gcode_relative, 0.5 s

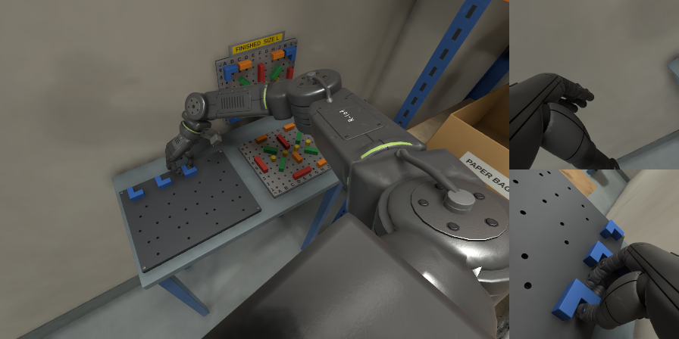R 577 -155 910, 0 0 -100, 14 99 0, 13, tips 13 26 105, 20 52 106, 5 53 105, -8 34 56, -18 32 50. L 460 221 1209, 0 0 -100, -100 0 0, 81, tips 13 10 103, 18 -89 104, 3 -90 105, -11 -90 102, -24 -88 86. Base. Head -39 53. Camera 112 -46 1479, 47 -38 -80, -62 -78 0

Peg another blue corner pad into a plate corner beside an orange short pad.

T1 G91 G1 X-0.4 Y-0.6 Z13.6 A0.0 B0.0 C0.0 S0.0
T1 M100 (thumb) 1.9 15.7 -6.8
T1 M100 (index) -0.8 -7.7 -2.7
T1 M100 (middle) 0.0 -7.7 -3.5
T1 M100 (ring) 0.0 0.0 -3.9
T1 M100 (little) 1.3 0.2 -3.6
